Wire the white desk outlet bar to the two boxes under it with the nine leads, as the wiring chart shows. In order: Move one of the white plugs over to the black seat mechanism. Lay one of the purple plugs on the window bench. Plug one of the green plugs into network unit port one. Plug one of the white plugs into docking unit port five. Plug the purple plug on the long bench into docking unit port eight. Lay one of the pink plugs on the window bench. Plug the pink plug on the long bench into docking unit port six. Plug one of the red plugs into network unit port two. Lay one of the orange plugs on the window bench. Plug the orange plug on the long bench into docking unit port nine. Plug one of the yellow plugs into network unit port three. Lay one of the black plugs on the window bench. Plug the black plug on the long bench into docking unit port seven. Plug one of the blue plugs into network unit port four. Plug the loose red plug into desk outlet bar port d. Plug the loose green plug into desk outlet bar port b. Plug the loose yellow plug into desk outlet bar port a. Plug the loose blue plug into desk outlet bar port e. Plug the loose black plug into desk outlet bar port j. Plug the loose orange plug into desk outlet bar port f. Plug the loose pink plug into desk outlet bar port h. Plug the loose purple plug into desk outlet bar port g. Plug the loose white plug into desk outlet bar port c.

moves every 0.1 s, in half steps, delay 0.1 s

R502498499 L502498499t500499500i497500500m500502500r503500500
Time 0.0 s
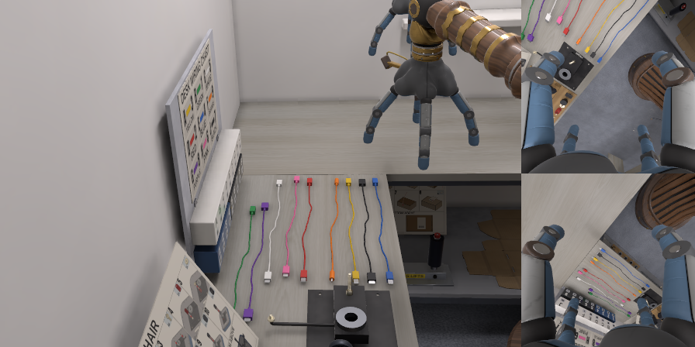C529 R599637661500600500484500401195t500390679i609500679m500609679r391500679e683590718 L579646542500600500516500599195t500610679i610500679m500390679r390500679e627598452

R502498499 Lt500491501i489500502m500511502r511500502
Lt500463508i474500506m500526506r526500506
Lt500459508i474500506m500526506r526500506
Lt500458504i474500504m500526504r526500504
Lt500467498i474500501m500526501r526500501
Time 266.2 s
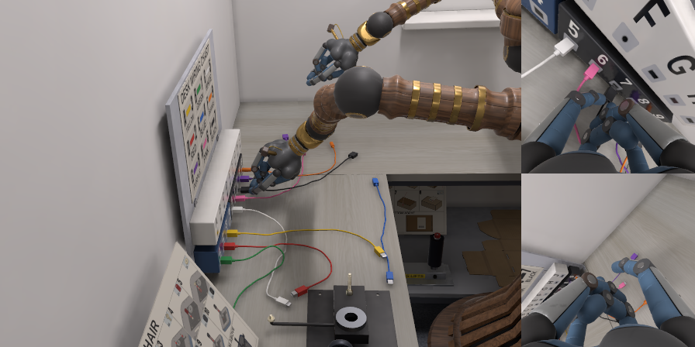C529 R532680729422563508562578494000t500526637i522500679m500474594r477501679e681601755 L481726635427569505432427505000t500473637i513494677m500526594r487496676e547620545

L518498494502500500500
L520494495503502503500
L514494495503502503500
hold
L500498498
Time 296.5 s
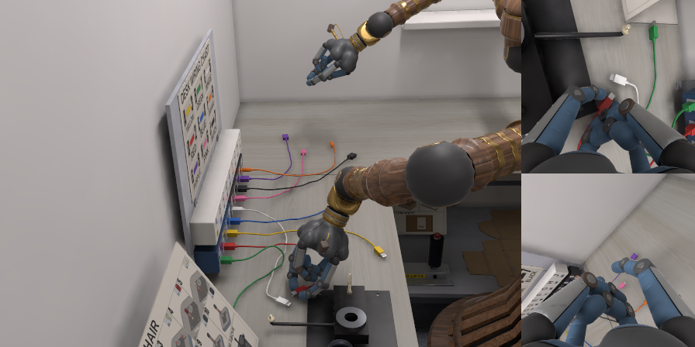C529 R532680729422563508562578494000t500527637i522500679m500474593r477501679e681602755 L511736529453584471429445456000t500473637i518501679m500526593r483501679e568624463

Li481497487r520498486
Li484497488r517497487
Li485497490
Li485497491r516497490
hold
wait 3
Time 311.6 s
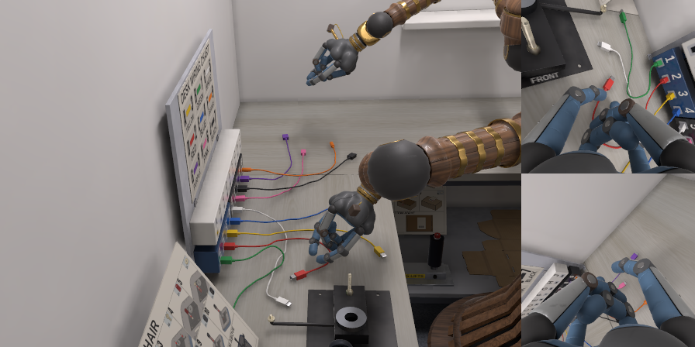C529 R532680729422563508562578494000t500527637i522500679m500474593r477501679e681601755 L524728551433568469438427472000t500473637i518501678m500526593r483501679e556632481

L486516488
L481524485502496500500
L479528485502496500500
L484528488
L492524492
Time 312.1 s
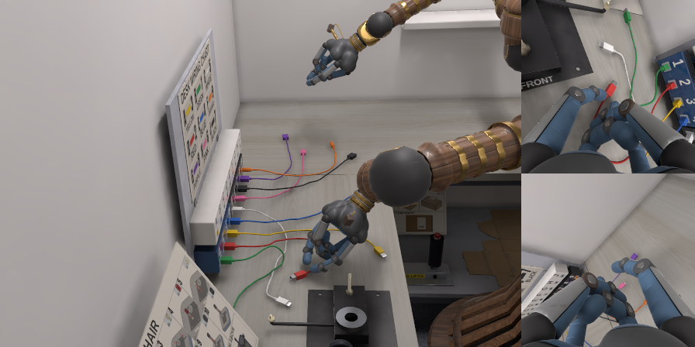C529 R532680729422563508562578494000t500527637i522500679m500474594r477501679e681601755 L519734548434568468439427470000t500474637i518501678m500526594r483501679e556636480

L495518495
L493514494
L497514497
L500518498i500498501r499497500
Li500494502r497493501
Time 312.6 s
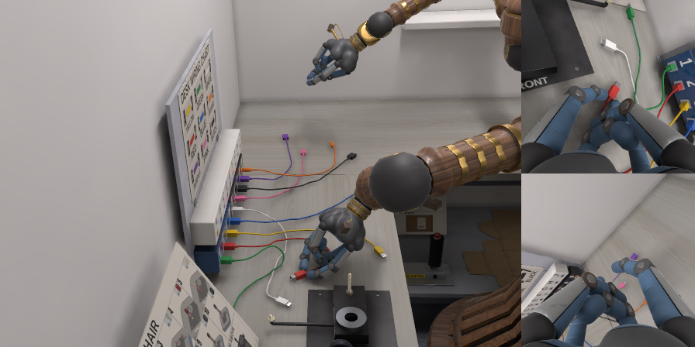C529 R533680729422563508562578494000t500527637i522500679m500474593r477501679e681602755 L518738548434568468439427470000t500473637i517505678m500526593r485505678e556638480

Li500488503r495487502
L499512496i501483503r494482503
Li505482503r492482503
Li509482503r491482504
hold
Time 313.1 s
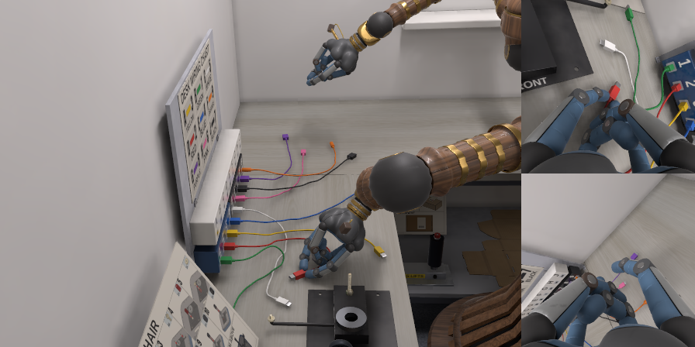C529 R532680729422563508562578494000t500527637i522500679m500474594r477501679e680602755 L517737547433567467440426470000t500473637i513502678m500526594r484502678e556638480

L503518497501500496500
L505518497i485498492r516499493
Li478498486r522499486
hold
hold
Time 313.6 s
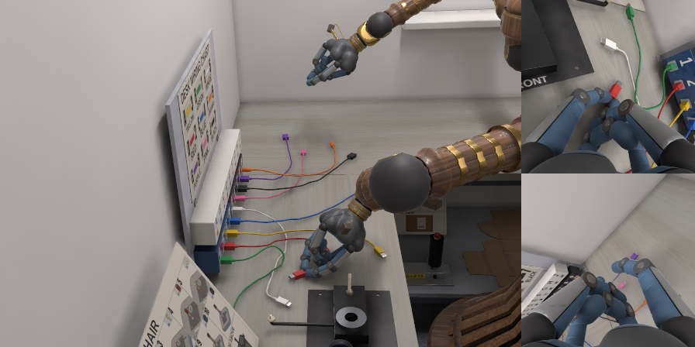C529 R532680729422563508562578494000t500527637i522500679m500474593r477501679e681602755 L518738548434567468440426470000t500473637i510506676m500526594r489505676e556639481

hold
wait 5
L498506493
L496500493
L490494491
L488488489
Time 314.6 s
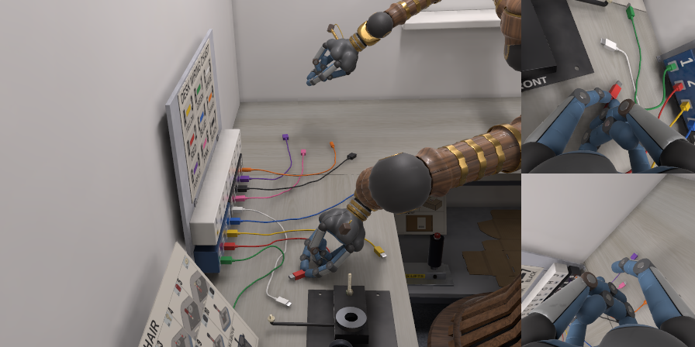C529 R532680729422563508562578494000t500527637i522500679m500474593r477501679e681602755 L517738547434568468439427470000t500473637i510503676m500526594r489503676e556637480

L491482494
L498472501r519500487
L501448513500504500500i481500487
L503422521500508500500r520500486e502440500
L498404526500510500500
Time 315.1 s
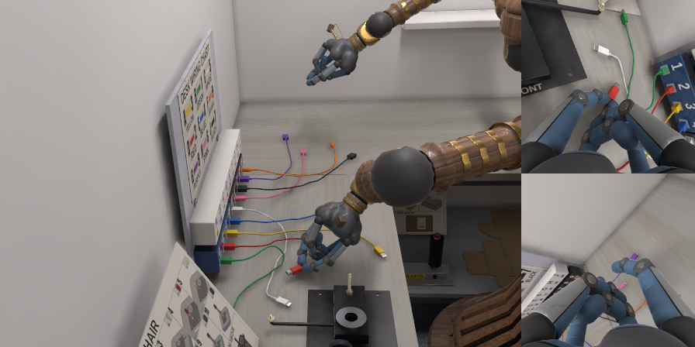C529 R532680729422563508562578494000t500527637i522500679m500474593r477501679e681601755 L515726549433568470438427472000t500473637i510500676m500526594r489500676e557628479

L491400529500510502500
L483404535500512502500
L477412544500516500500
L465430557500524500500
L457452574500530502500e497464522
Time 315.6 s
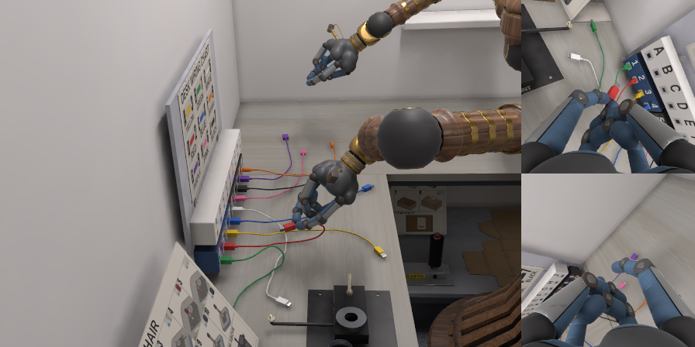C529 R532680729422563508562578494000t500527636i522500679m500474594r477501679e681602755 L510702562430568480435427481000t500474637i510500676m500526594r489500676e559611480

L451474583501532502500e490482531
L451490585501532502500
L448500580501532502500
L448506572501530502500
L448514553501524502500
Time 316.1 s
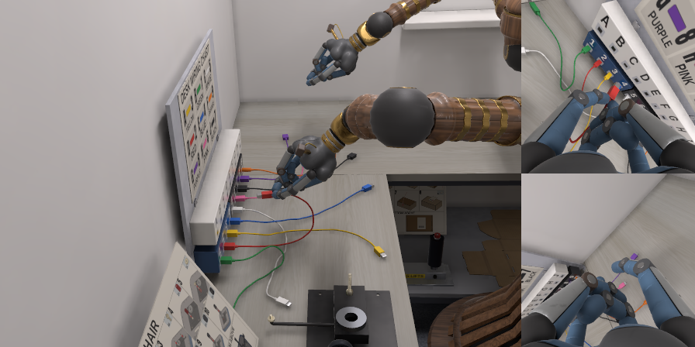C529 R532680729422563508562578494000t500527637i522500679m500474593r477501679e681601755 L497698583426567499433426499000t500473637i510500676m500526594r489500676e556610489

L450520535503516503500
L455522516
L460524503
L471518499e494514509
L484512498
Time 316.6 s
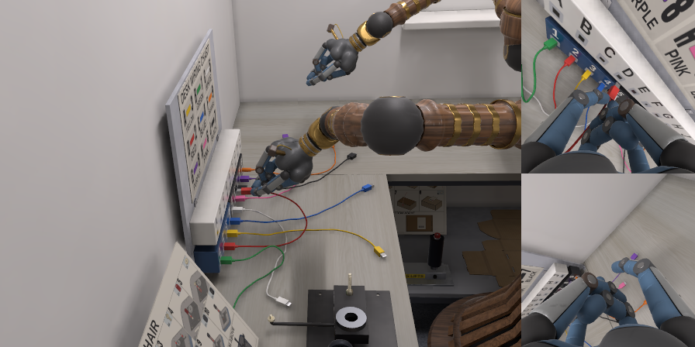C529 R532680729422563508562578494000t500527636i522500679m500474594r477501679e681601755 L484704590426567506434425505000t500473637i510500676m500526594r489500676e554615492

hold
hold
hold
hold
hold
hold
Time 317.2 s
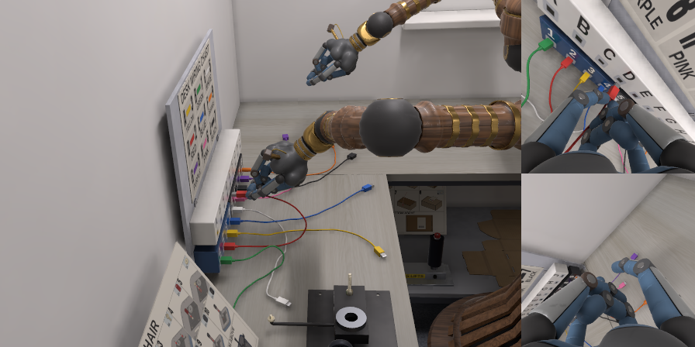C529 R532680729422563508562578494000t500527637i522500679m500474593r477501679e681601755 L483705590425566506434425504000t500473637i510500676m500526594r489500676e553616492

hold
L494500499498502501500
L485502501497502503500
L482500500
L482498498
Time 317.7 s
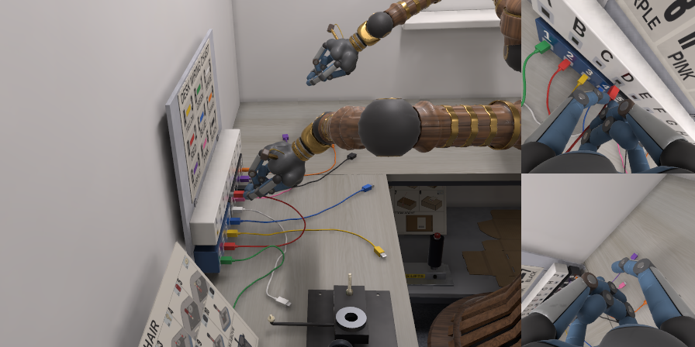C529 R532680729422563508562578494000t500527637i522500679m500474593r477501679e681601755 L480705591425565506435424506000t500474637i510500676m500526594r489500676e553616493

L488496499
L492496498
hold
hold
hold
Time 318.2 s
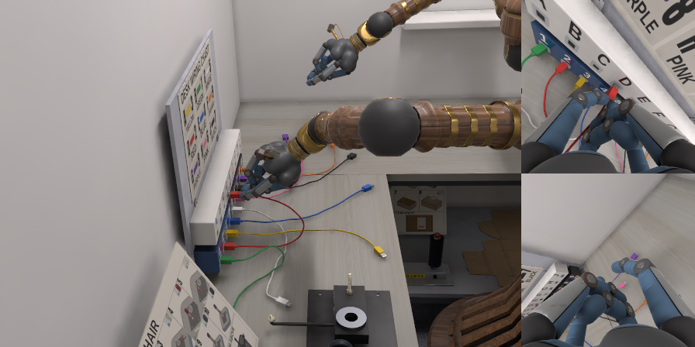C529 R532680729422563508562578494000t500527636i522500679m500474594r477501679e681601755 L478705591425566506435424506000t500473637i510498676m500526594r489498676e553616493

hold
hold
L492498498
L488496499
L484494498
L480492499
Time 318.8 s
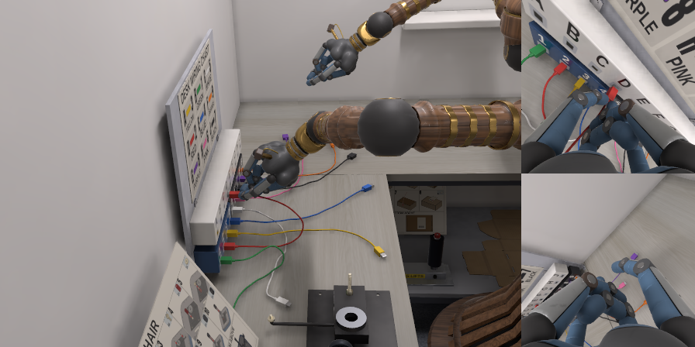C529 R532680729422563508562578494000t500527637i522500679m500474593r477501679e681601755 L477704591425566506435425506000t500473637i510496676m500526594r489497676e553616494

L473490500
L469492499i481506487r520505486
L473494500i481506487
L476494498
L476496498
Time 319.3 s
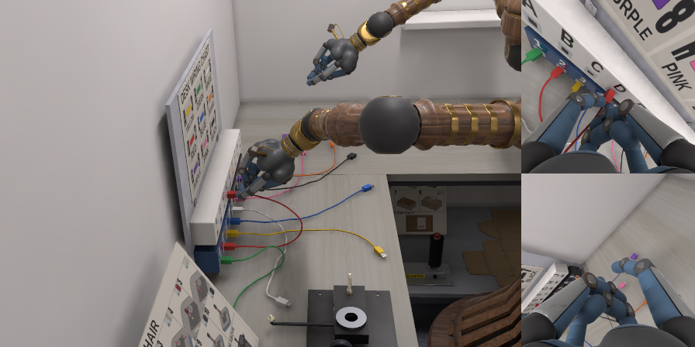C529 R533680729422563508562578494000t500527637i522500679m500474594r477501679e681602755 L474703591425566506434425506000t500473637i510490676m500526594r489491675e553616494

L480498497
L488502497
L497506497
L503508497
L507508496
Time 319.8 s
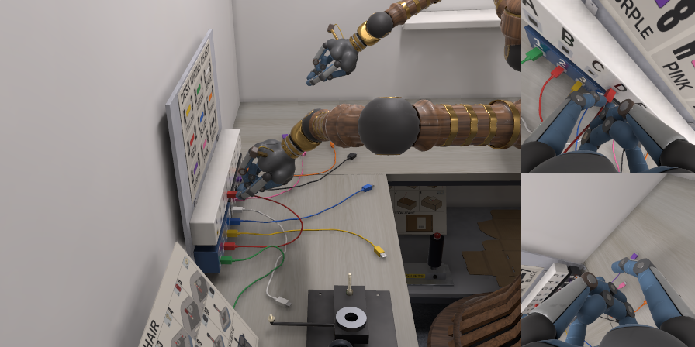C529 R532680729422563508562578494000t500527637i522500679m500474593r477501679e681602755 L475704591425566506434425506000t500474637i510495676m500526594r489495675e552617494

L505504497
hold
hold
Li502500498r498500498
Li511500501r489500501
Lr489500500
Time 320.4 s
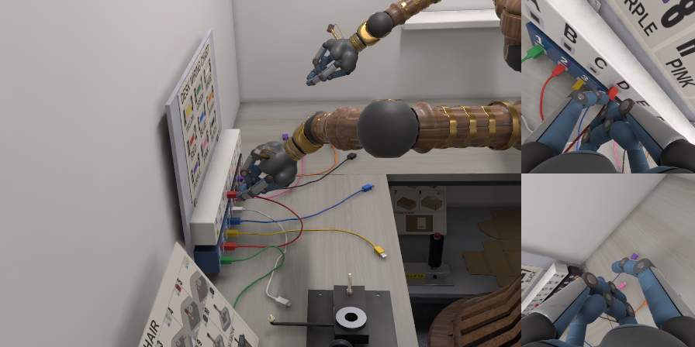C529 R532680729422563508562578494000t500527637i522500679m500474594r477501679e681601755 L476705591425565506435424506000t500474637i511498675m500526594r488499674e552617494

Li511500500r489500500
L503498497i503501501r497501502
Li498501502r502501503
Li495502502r507501501
Li496501502r504501502
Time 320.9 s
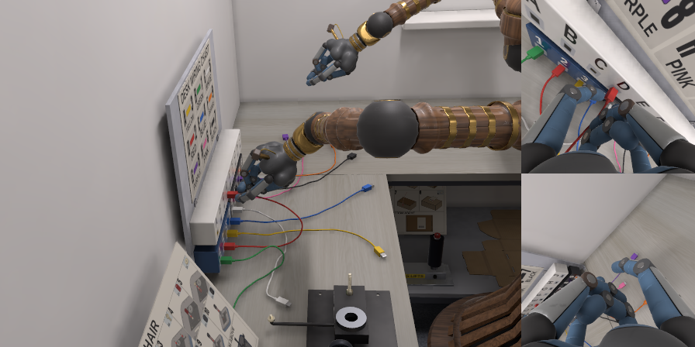C529 R532680729422563508562578494000t500527637i522500679m500474593r477501679e681601755 L476705591424565506435424506000t500473637i520499678m500526594r479499678e553617493

Lr502500501
hold
hold
L513482497
L526464496
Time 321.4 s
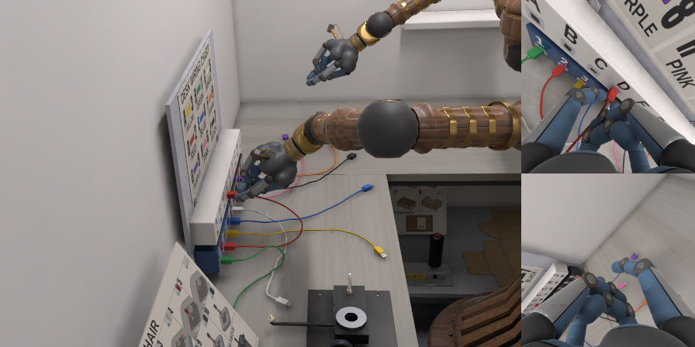C529 R532680729422563508562578494000t500527637i522500679m500474593r477501679e681601755 L477703591424565506435424506000t500473637i517500679m500526593r482500678e553616493

L543452492500498500500e511458497
L557452487500496500500e514454495
L559458471500488500500e513466491
L550468455499478498500
L529480441499470498500
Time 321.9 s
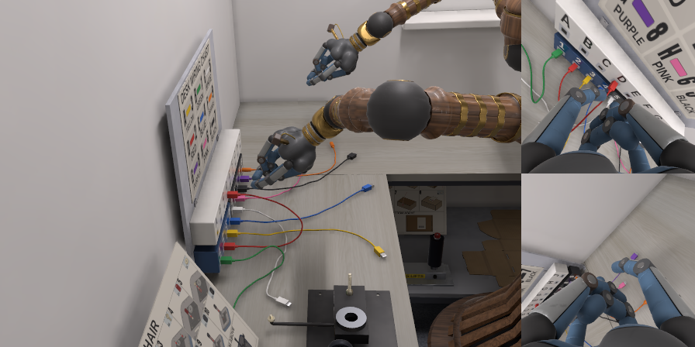C529 R532680729422563508562578494000t500527636i522500679m500474594r477501679e681601755 L490692585424565499435424500000t500473637i517500679m500526594r482500678e557606490

L508490434500466498500
L494498431501462496500
L490500430501462496500
L488500429500462498500
L489500427499462498500e497506503
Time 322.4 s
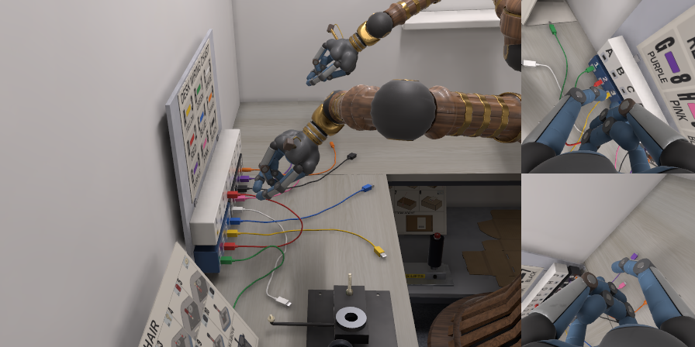C529 R532680729422563508562578494000t500527637i522500679m500474593r477501679e681602755 L489691566430567476436426478000t500473636i517500679m500526594r482500678e558606487

L488500429499462498500e497504503
L488498429500462498500e498506501
L488500429500462498500e499508498
L488500429500462498500e499510498
L488500429500464498500e499512496
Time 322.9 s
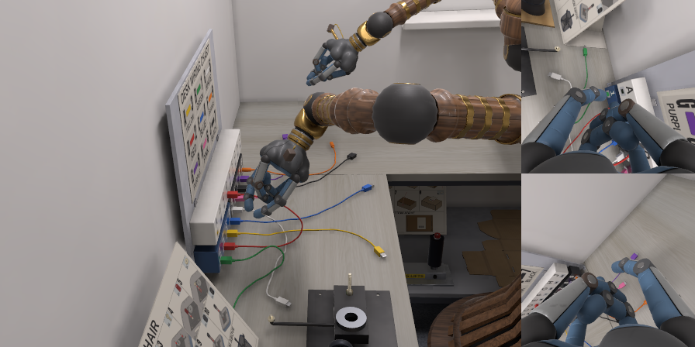C529 R532680729422563508562578494000t500527637i522500679m500474594r477501679e681602755 L486692546445569454447428456000t500473637i517500679m500526593r482500678e558607486

L488498429502464500500e497516497
L488498429502462500500e497516495
L488500429502462499500e497516497
L487500427500464498500e497518497
L487500427500464498500e496516499
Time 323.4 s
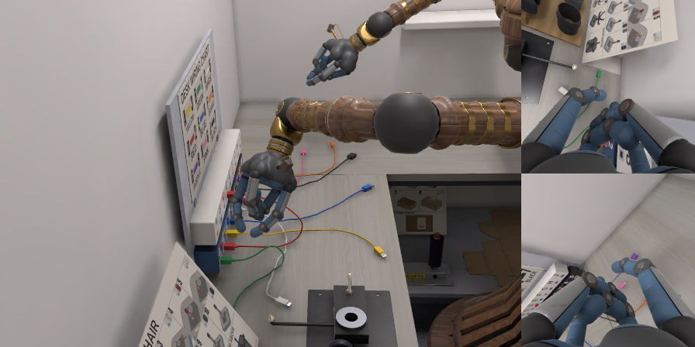C529 R532680729422563508562578494000t500527637i522500679m500474593r477501679e681602755 L483692526464571439464429439000t500473636i517500679m500526594r482500678e558611483

L486502429502464500500
L484508430502464500500
L483526436502468500500
L480546448500476500500
L477566468500486500500e480548522
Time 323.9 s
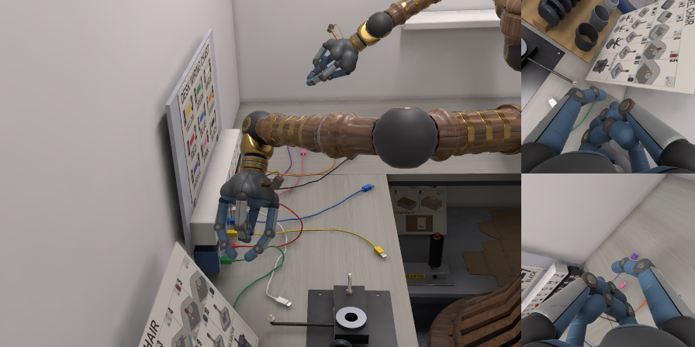C529 R532680729422563508562578494000t500527637i522500679m500474594r477501679e681601755 L478698508485572432484431430000t500473637i517500679m500526593r482500678e557618482

L477576486500494502500
L478578497500498502500
L479580501
L479578503e484550531
L481572502
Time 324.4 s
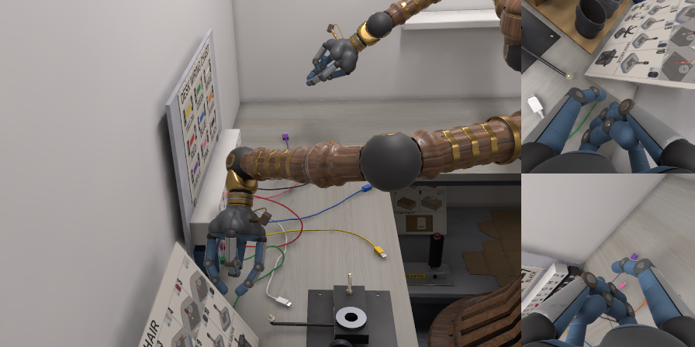C529 R532680729422563508562578494000t500527637i522500679m500474593r477501679e681601755 L472720507488572431487430429000t500473637i517500679m500526594r482500678e553632488

L487550501
L494532501
L498512500
hold
hold
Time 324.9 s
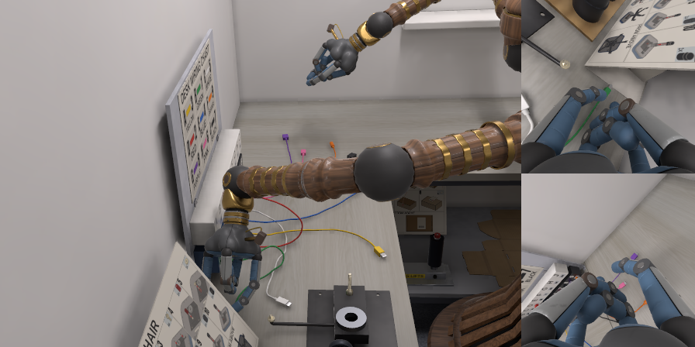C529 R532680729422563508562578494000t500527637i522500679m500474593r477501679e681601755 L470728507487572431487430430000t500473637i517500679m500526593r482500678e552638491

hold
hold
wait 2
Li503500500r498500500
hold
hold
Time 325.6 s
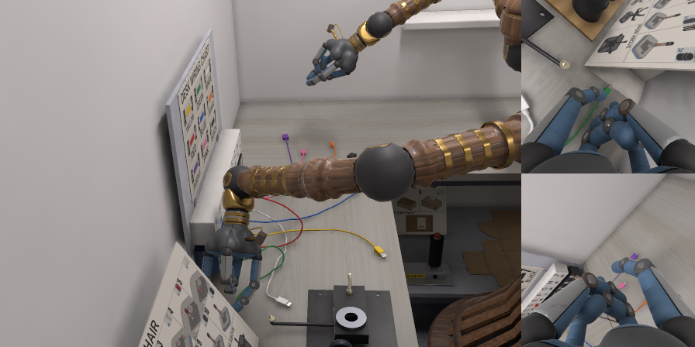C529 R532680729422563508562578494000t500527636i522500679m500474594r477501679e681601755 L470728507487572432487430429000t500473637i518500679m500526593r482500678e552638491

hold
hold
hold
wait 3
L498510489504500499500
L497522479509500498500
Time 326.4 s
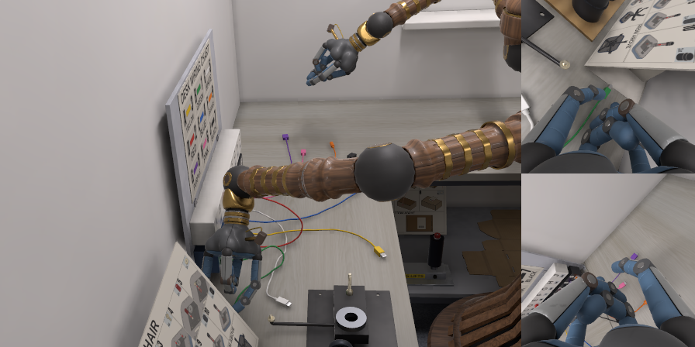C529 R532680729422563508562578494000t500527636i522500679m500474594r477501679e681601755 L470728507487572432487431429000t500473637i520500679m500526594r480500678e552638490

L496532472509502498500
L496536474508502500500
L498532483
L499522494502500500500
hold
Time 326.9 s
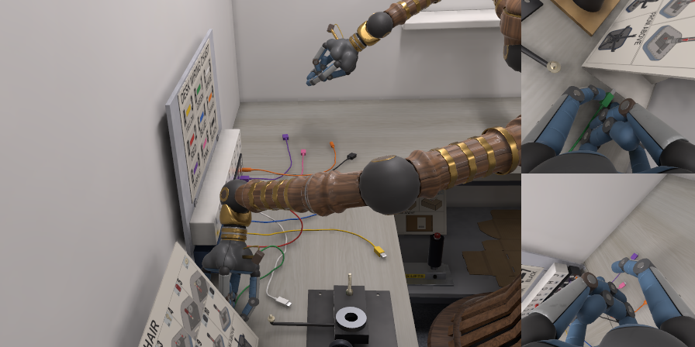C529 R532680729422563508562578494000t500527637i522500679m500474593r477501679e681601755 L468737502488576436485435425000t500473637i520500679m500526593r481500678e553643487

L502504500r499500501
Li500497500r498499502
Li500495500r497498503
Li489496498r511498498
Li479497488r522498486
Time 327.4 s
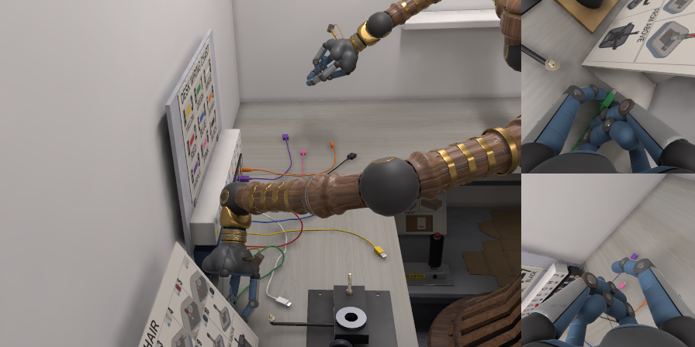C529 R532680729422563508562578494000t500527636i522500679m500474594r477501679e681602755 L468737502488576436485435425000t500473637i519501679m500526593r482501679e553643487

Li482498489r520498486
Li487497491r517497488
Lr516498490
Li487497493r515499491
hold
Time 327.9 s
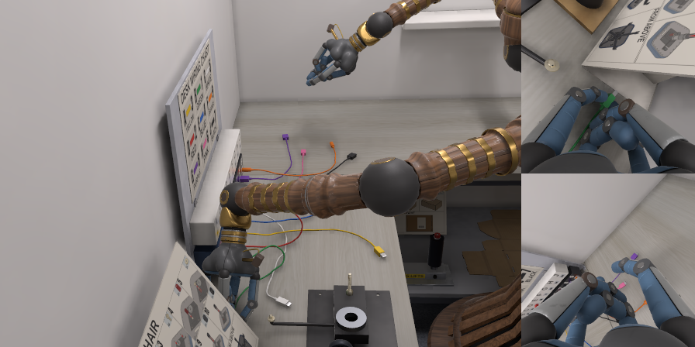C529 R532680729422563508562578494000t500527637i522500679m500474593r477501679e681602755 L468737502488576436485435425000t500474637i515501677m500526594r487500676e553643487

hold
Li487496493r515500491
hold
hold
hold
L508486500
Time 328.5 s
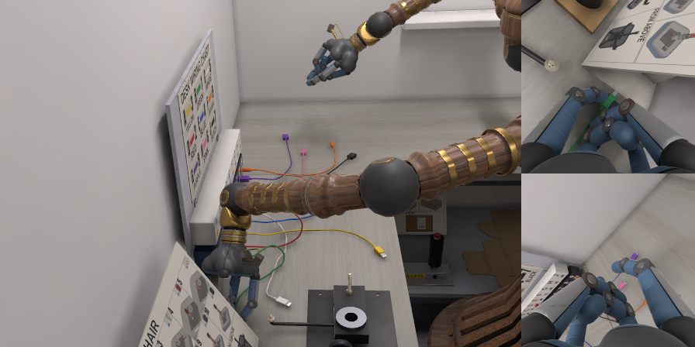C529 R532680729422563508562578494000t500527637i522500679m500474593r477501679e681601755 L468737502488576436485435425000t500473637i515501677m500526594r487500676e553643487

L516466500e502472492
L529440507502496500500
L543428517502490500500
L560442533500482500500
L571462546500476498500
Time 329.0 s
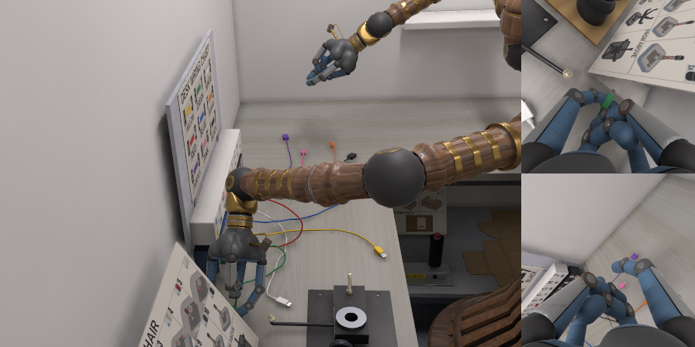C529 R532680729422563508562578494000t500527637i522500679m500474593r477501679e681602755 L476724505490577437489436424000t500473637i515496677m500526594r487500676e555634483

L582478553500474498500e490478522
L590488555499474498500e487452536
R502496499 L595496550499478498500e490454531
L594502544500482498500e494462523
L592508537500484498500e495472519
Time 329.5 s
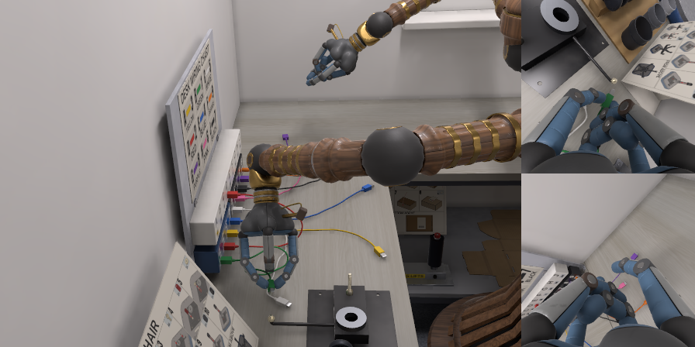C529 R532680729422563508562578494000t500527637i522500679m500474593r477501679e681601755 L499721519503576436505435424000t500473637i515496677m500526594r487500676e554624487

L588508536501484496500e497486512
L588510536501486496500e496506507
L588510536500486498500e494496517
L586510535500486498500e494478523
L586508535500486498500e493492521
